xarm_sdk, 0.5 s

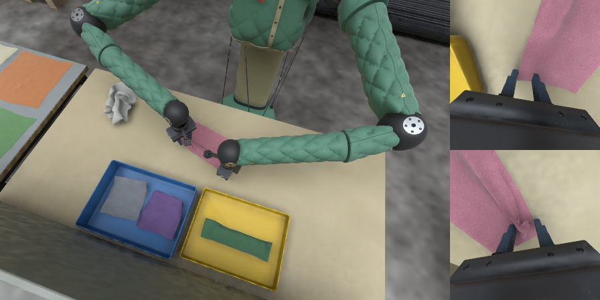R 651 -184 21, 0 0 -100, 83 -57 0, 39. L 730 45 24, -2 1 -100, -98 21 2, 30. Base. Camera 988 84 847, -39 -9 -92, -31 95 4
right.set_servo_cartesian([650.9, -183.7, 20.5, -179.8, -0.1, 55.6])
right.set_gripper_position(305)
left.set_servo_cartesian([729.8, 45.3, 24.2, 178.8, 0.6, -102.0])
left.set_gripper_position(236)
base.move(0.0, 0.0, 0.0)

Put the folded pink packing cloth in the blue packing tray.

right.set_servo_cartesian([665.6, -195.1, 21.2, -179.9, -0.1, 55.5])
left.set_servo_cartesian([757.9, 39.4, 27.4, 179.8, -0.1, -103.3])
